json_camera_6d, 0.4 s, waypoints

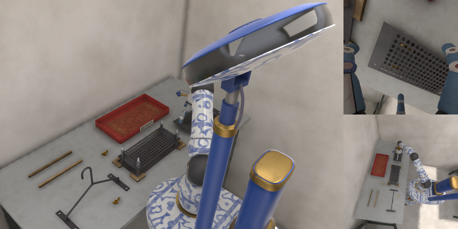R 108 6 1742, -13 83 55, 65 -34 68, 142, tips 0 -96 138, 83 48 138, -83 48 138. Base. Camera 1130, 7 -79 -61
{"arm": {"position": [0.108, 0.006, 1.742], "rotation": [-0.747, -0.446, 0.493, 0.652, -0.343, 0.676], "gripper": 0.142, "thumb": [0.000, -0.096, 0.138], "index": [0.083, 0.048, 0.138], "middle": [-0.083, 0.048, 0.138]}, "base": [0.000, 0.000, 0.000]}

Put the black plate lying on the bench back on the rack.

{"arm": {"position": [0.106, 0.041, 1.770], "rotation": [-0.747, -0.447, 0.492, 0.653, -0.354, 0.670], "gripper": 0.142, "thumb": [0.000, -0.095, 0.138], "index": [0.083, 0.048, 0.138], "middle": [-0.083, 0.047, 0.138]}, "base": [0.000, 0.000, 0.000]}
